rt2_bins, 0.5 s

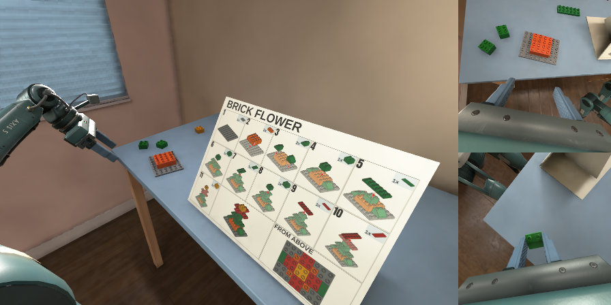R 376 -308 138, -19 32 -93, 86 51 0, 30. L 472 588 94, 43 -34 -83, -61 -79 0, 78. Base. Head 24 31. Camera 111 36 425, 78 35 -52, 41 -91 0

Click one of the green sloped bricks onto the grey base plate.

0 83 191 140 128 127 111 253 128 128 128 128 128 128 74 128 128 128 128 128
